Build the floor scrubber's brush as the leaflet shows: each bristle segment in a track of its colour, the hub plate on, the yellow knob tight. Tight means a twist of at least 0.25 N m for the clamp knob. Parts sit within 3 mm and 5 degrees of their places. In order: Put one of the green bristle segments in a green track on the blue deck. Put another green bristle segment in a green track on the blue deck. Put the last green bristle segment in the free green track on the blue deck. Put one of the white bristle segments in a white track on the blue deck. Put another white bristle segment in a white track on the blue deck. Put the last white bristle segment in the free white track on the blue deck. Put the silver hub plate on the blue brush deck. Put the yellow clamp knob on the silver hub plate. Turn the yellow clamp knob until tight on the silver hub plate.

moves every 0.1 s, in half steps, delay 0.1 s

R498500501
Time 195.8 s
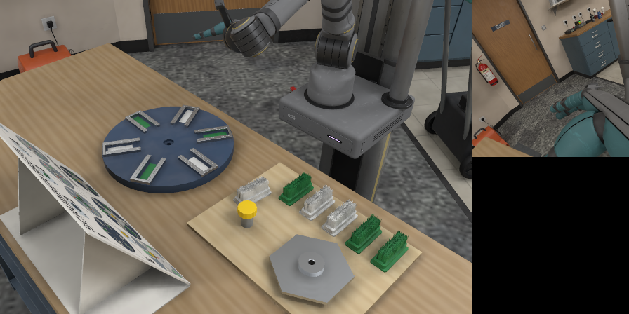C539 R483618510421537550557513581081t513490603i518589604m503589605e555586523

B505502499
B516505496
B526509494
B529510494
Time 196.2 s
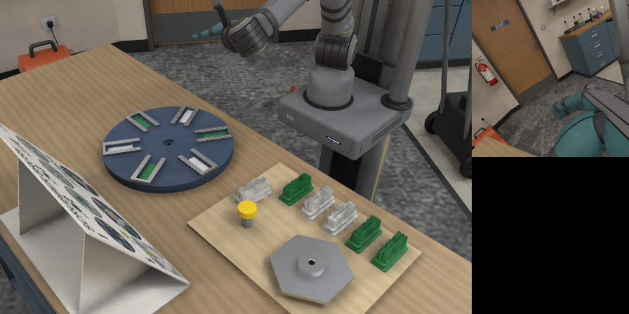C539 R480618506422537550558513581081t513490603i518589604m503589605e552586518

B520507496
hold
hold
hold
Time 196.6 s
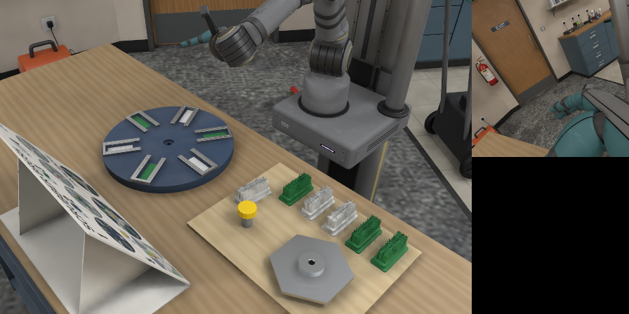C539 R477618502422537551558513580081t513490603i518589604m503589605e549586513

hold
hold
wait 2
R495500496500496500500
R487500482500484500500
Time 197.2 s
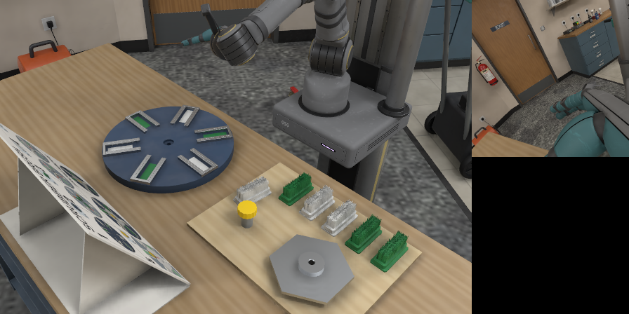C539 R477618502422537551558513580081t513490603i518589604m503589605e550586513

R476500461500468500500
R464500432502448499500
R457496395503424498500e506496508
R458490354507402500500e508494514
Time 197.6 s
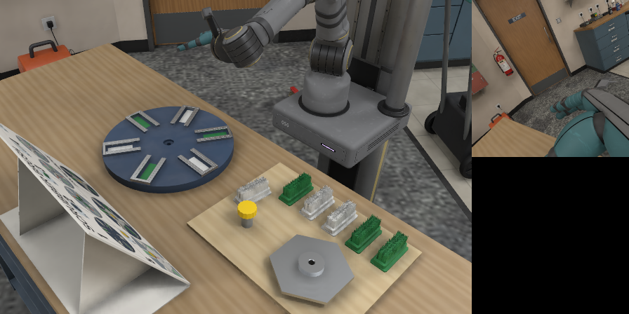C539 R473618495414537536543513589081t513490603i518589604m503590605e550586513

R472478309511380502500e510492517
R503464263519360506500e516490518
R554450221527342512500e520488520
R623436189540326523500e525488524
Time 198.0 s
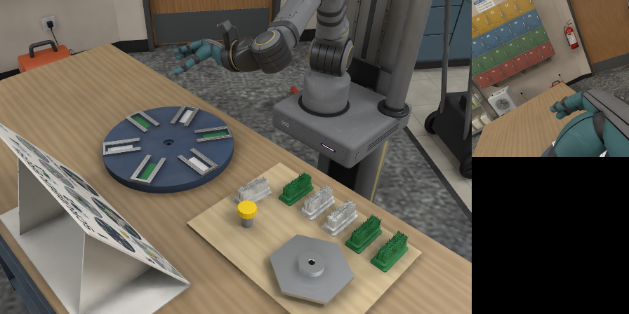C539 R470614457411535471471504596081t513490603i518589604m503590605e552584515

R704426178547312537500e528486527
R792424195555304554500e530486530
R875432240558300571500e532486533
R935454311560302590500e532488533
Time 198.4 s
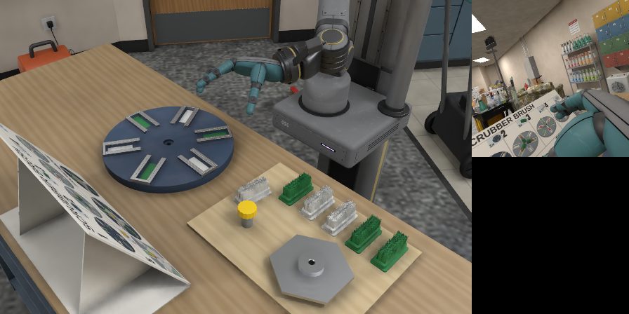C539 R509602406466538414408469523081t513490603i518589604m503590605e556583519

R926484385556314603500e525492526
R845520445553336608500
R736554482551360609500
R641582505552382606500
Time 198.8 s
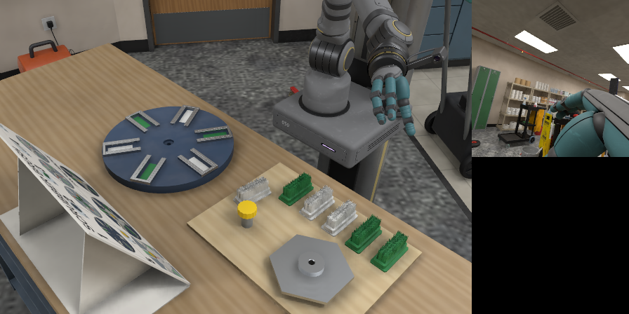C539 R565602392516558420448436444081t513490603i518589604m503590605e559582521

R574600522552398603500
R528608534551412599500
R488608544551424592500e467514469
R459600545548438584500e468514471
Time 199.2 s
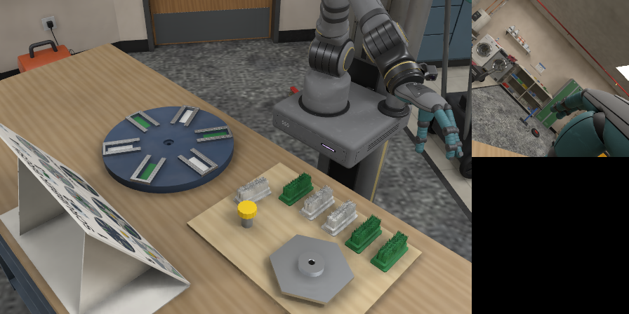C539 R579618395511585449523448418081t513490603i518589604m503590605e556583518

R440586547545450574500e471514474
R435570543539462563500e477512480
R437554537533472551500e482510483
R449536528526480538500
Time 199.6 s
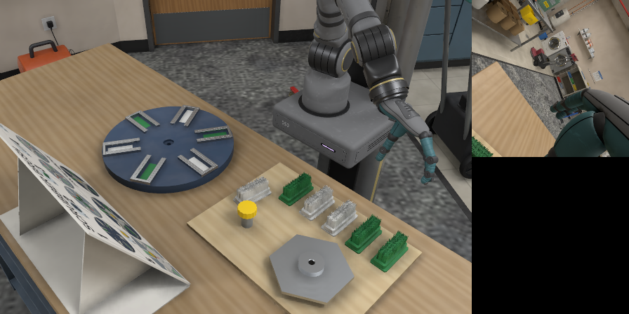C539 R570632403486594470560484421081t513490603i518589604m503590605e552585514

R464522519518488524500
hold
hold
hold
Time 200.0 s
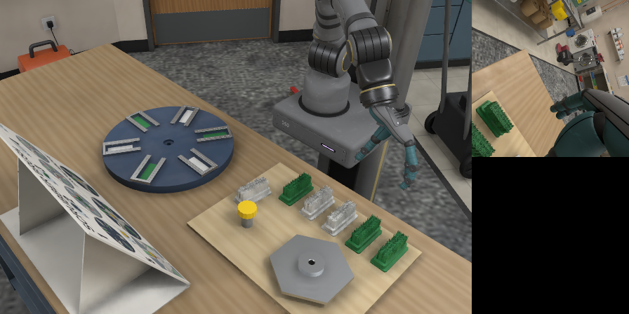C539 R564636406475594478566500425081t513490603i518589604m503590605e550586513

hold
hold
hold
R497498502
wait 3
R498504501m500499500
R500530500t500506501i500494501m500494500
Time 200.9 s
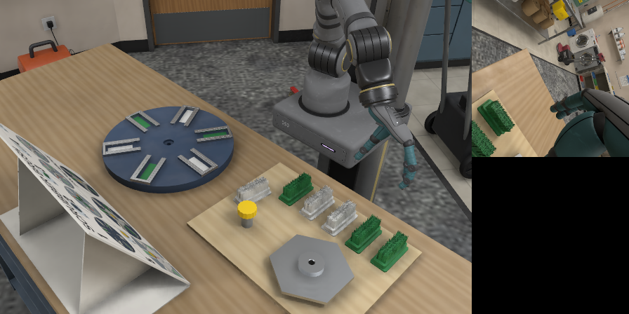C539 R564636406475594478566500425081t513490603i518589604m503590605e550586513

R500562500500498500500t500511501i500489501m500488500
R503594500498496501500t500512501i500488501m500488500
R506610501t500512500i500489500m500488500
R506608501498496501500t500511500i500489500m500488500
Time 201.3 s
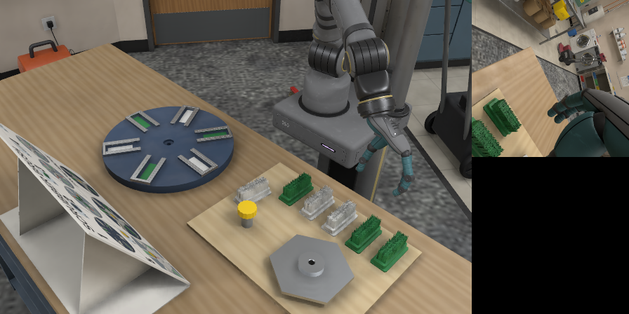C539 R564646406474594477567500426064t513501605i518577606m503577605e549587511

R506594501500496500500t500511500i500490500m500489500
R501564502t500510500i500495500m500497500
Rt500501500i500499500m500499500
Rt500501500i500498500m500499500
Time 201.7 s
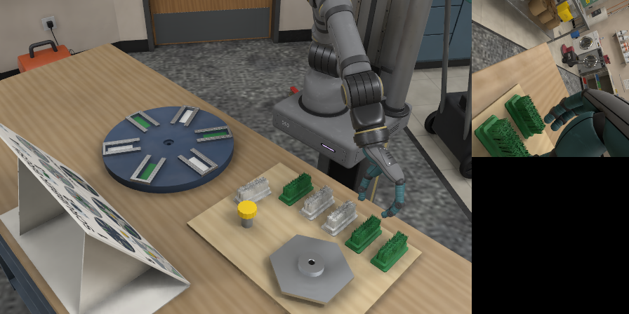C539 R565659406475594477568500427042t513512605i518567606m504567605e547589508

Rt501515497i500488498m500492499
Rt500501500i500498500m500498500
Rt500498500
R497502500
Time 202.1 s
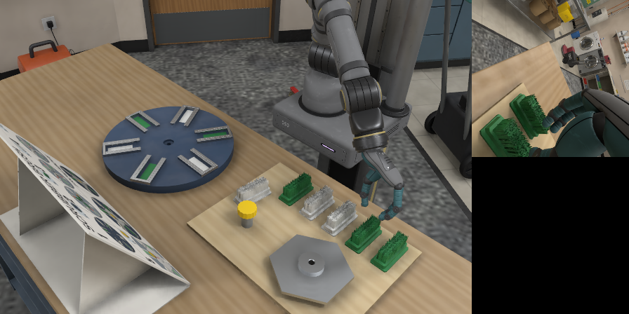C539 R565661406475594477568500427031t513519604i518561605m504563605e547589508

R494516495
R490534490499500498500
R487552490
R488564491
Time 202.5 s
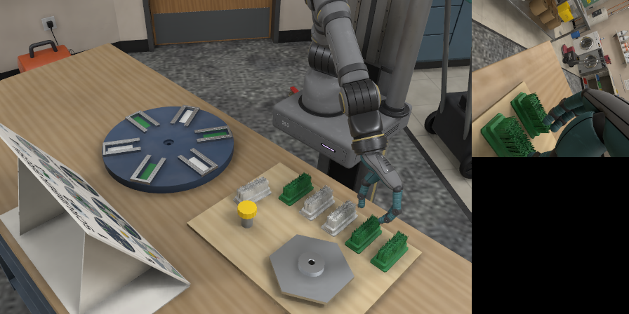C539 R564663405475594477568500427038t513514604i518564606m503565605e546590506

R491560494
R496550498
R497532500500498500500
R498516501
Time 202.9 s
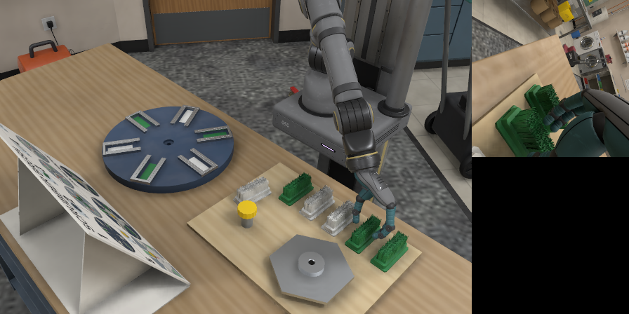C539 R563672404475594476568500427038t513514604i518564606m503565605e544593502

hold
hold
hold
Rt500505500i500494500m500495500
hold
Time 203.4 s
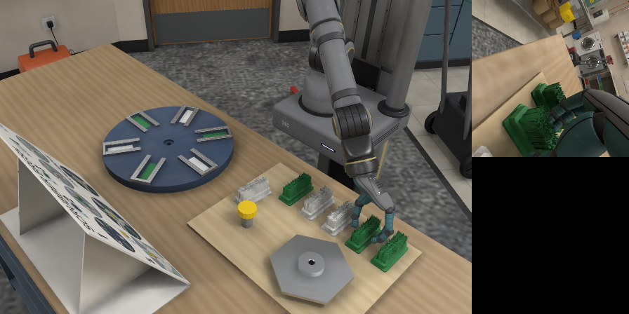C539 R563674404475594476569500428038t513514604i518564606m503565605e543594501

Ri500494500m500495500
Rt500504500i500494500m500495500
Rt500504500i500494500m500495500
Rt500504500i500494500m500495500
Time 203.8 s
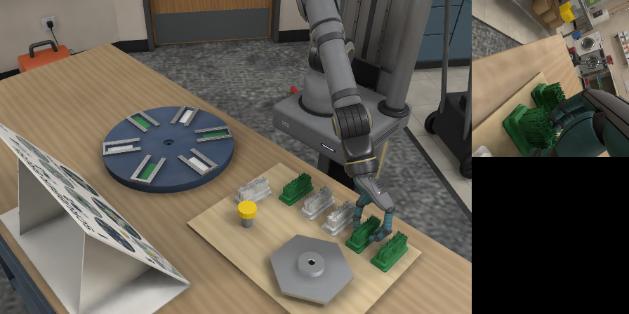C539 R563674404475594476569500428025t513520604i518556606m504558605e543594501

Rt500504500i500493500m500495500
Rt500499500i500499499m500495500
Rm500497500
Rt501516496i499488496m500496498
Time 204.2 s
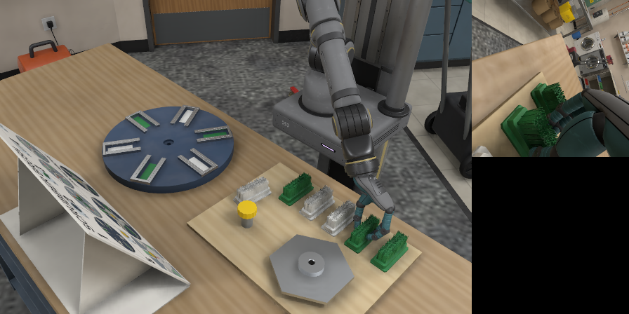C539 R563674404475594476569500428021t513519605i518553605m504553606e543594501

Rt503532488i499478492m500492496
Rt505540480i499473487m500488494
hold
Ri501472486
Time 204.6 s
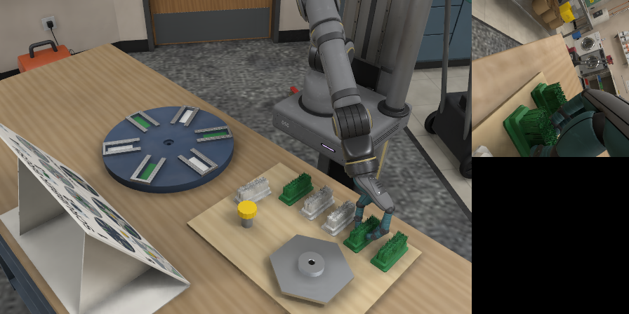C539 R563674404475594476569500428017t513523604i516552606m503552605e543594501

hold
R498482501500502500500
R498450501500506500500
R482420506500514500500
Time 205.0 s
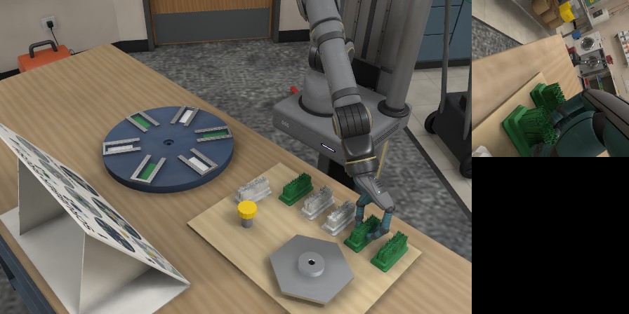C539 R563673404475594476569500427017t513523604i518552606m502552605e543594502

R459402515500526500500
R426412528500536500500
R397434542500542500500
R377458552500546500500
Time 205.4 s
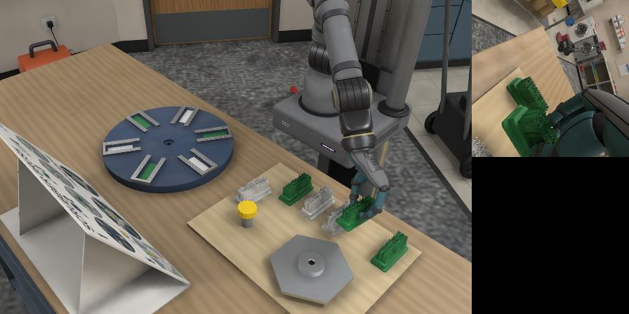C539 R556660407472594480558500418017t513523604i518552606m502552605e547589508

R364474559500546500500
R362482563500546500500
R361486568500546500500
R365488573502546499500
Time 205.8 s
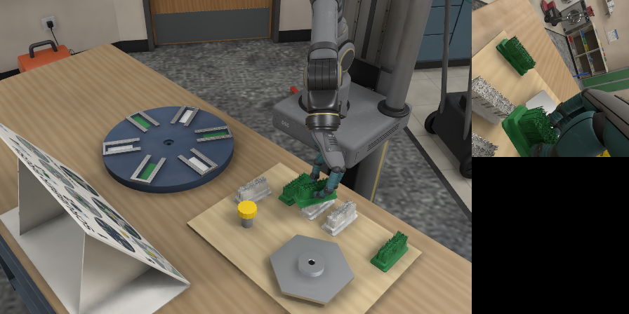C539 R533655417468594488533499406017t513523604i518552606m502552605e550584519

R366488578502546499500t503537481i498471485
R370488580500546500500
R369490582500546500500
R373492587500546500500
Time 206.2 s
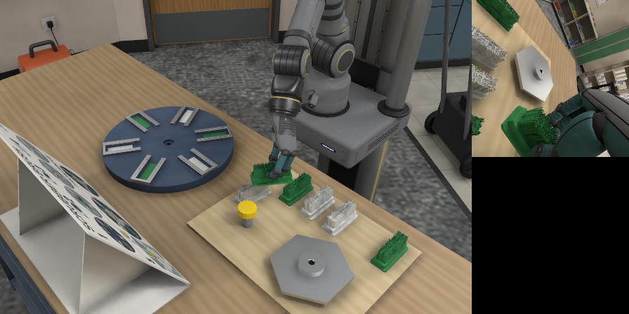C539 R512654429467594496509499400017t512523604i518551606m502552605e552582524

R375494590501546502500
R378496594501546502500
R380498597503546500500
R382500600502546499500
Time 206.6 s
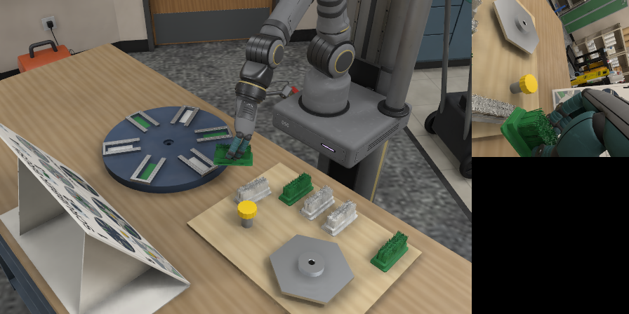C539 R495653442466594504487499401017t511523604i518551606m502553605e553581527

R386500605500546500500
R390502607500546500500t507538481
R392504610501546502500
R394506612500546500500
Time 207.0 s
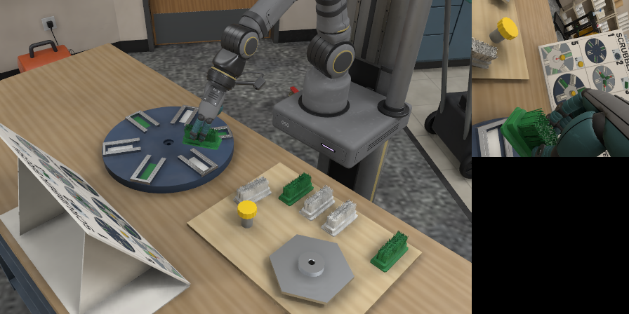C539 R475653460469594513460500408017t511523604i518551606m502553605e552581529

R398508614500546500500
R406522608500546500500
R419550595501546502500
R439574573503540500500
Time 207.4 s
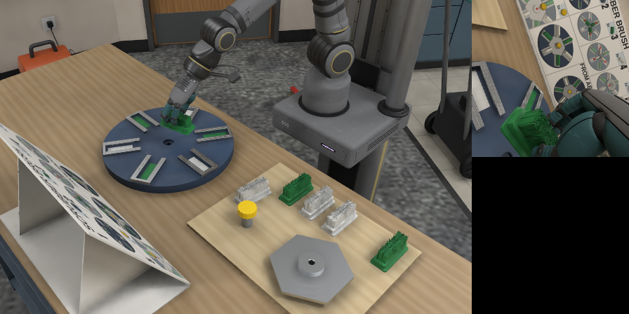C539 R460657477474594520438500421017t511523604i518551606m502553605e548582529

R463584545503532500500
R483570520500522500500
R493544508
hold
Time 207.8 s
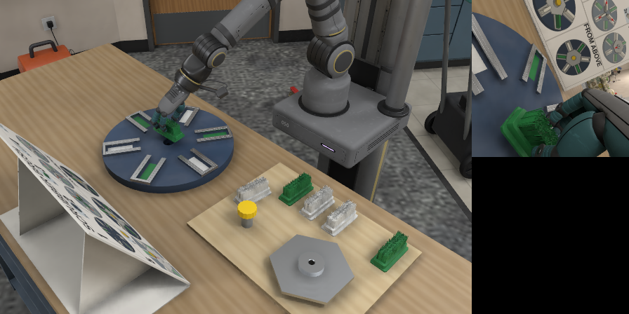C539 R455668483477594524427500431017t511523604i518551606m502553605e543584525

hold
R500502500
hold
hold
hold
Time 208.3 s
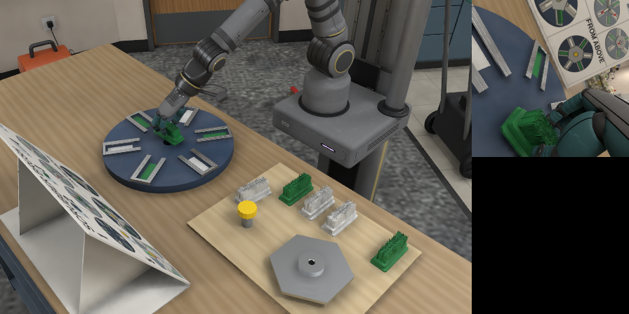C539 R455669483477594524427500432017t511523604i518551606m502553605e542584525

R493504500498502501500t508538481
R487506500497506502500
R483510500495508504500
R481510502495508504500
R484510502
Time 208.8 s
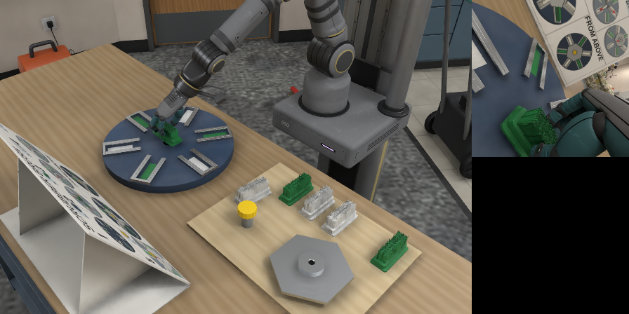C539 R454670483477594524425498434017t513522604i518551606m502552605e542585524

R486506505
R487504510498502501500
R485500514i498471484
R485500516
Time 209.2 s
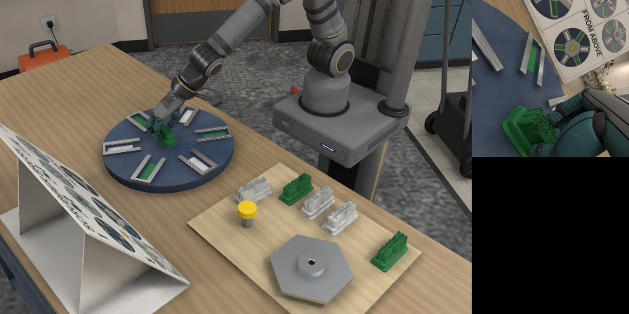C539 R452671484476594523424497435017t513522604i518551606m502552605e540586523

R485500516
hold
hold
hold
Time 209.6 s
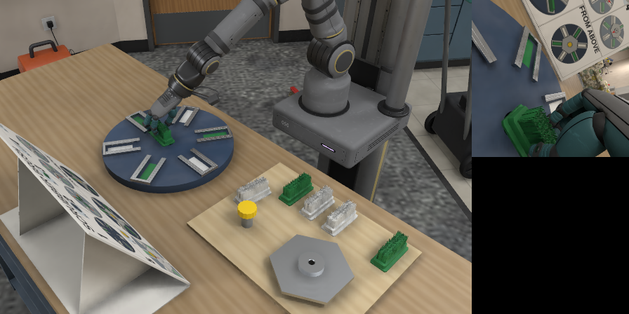C539 R450671486476594522424496436016t515522604i517551606m502551605e539586524

hold
R503502500t503538481m502490496
R508502494
R513500488
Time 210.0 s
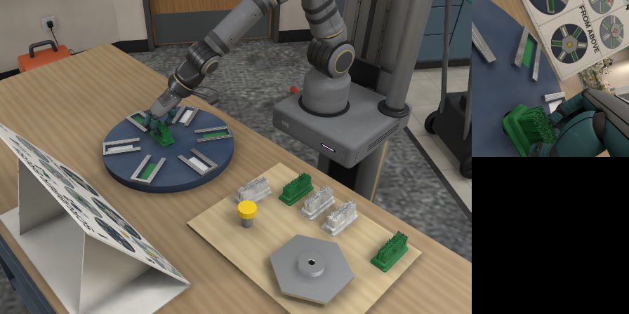C539 R450671486476594523424496436017t514522604i518551606m504551605e539586523

R517498482
R514498485
hold
hold
